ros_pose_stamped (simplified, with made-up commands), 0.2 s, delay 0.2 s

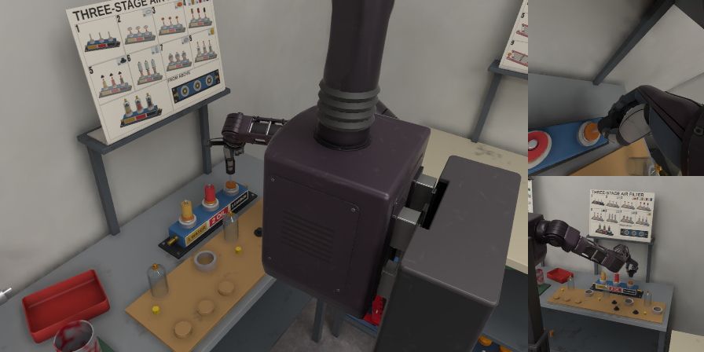R 536 -429 157, 0 0 -100, 64 -76 0, 20, tips 14 21 104, 20 53 106, 5 54 105, -9 36 47, -18 35 43. Base. Camera -91 410 852, 42 -70 -58, -85 -53 2
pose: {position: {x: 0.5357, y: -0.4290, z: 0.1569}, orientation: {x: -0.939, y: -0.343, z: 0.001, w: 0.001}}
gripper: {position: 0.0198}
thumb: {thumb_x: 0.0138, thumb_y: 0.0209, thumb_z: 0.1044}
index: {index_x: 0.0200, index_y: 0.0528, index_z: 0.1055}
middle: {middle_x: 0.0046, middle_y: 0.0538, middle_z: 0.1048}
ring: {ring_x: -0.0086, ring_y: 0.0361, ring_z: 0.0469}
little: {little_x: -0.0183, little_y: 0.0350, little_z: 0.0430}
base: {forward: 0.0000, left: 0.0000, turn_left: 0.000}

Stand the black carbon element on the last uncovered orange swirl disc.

pose: {position: {x: 0.5361, y: -0.4290, z: 0.1429}, orientation: {x: -0.940, y: -0.342, z: 0.000, w: 0.002}}
gripper: {position: 0.0048}
thumb: {thumb_x: 0.0142, thumb_y: 0.0348, thumb_z: 0.1005}
index: {index_x: 0.0185, index_y: 0.0450, index_z: 0.1035}
middle: {middle_x: 0.0044, middle_y: 0.0484, middle_z: 0.1023}
ring: {ring_x: -0.0090, ring_y: 0.0364, ring_z: 0.0464}
little: {little_x: -0.0180, little_y: 0.0350, little_z: 0.0430}
base: {forward: 0.0001, left: 0.0000, turn_left: 0.000}
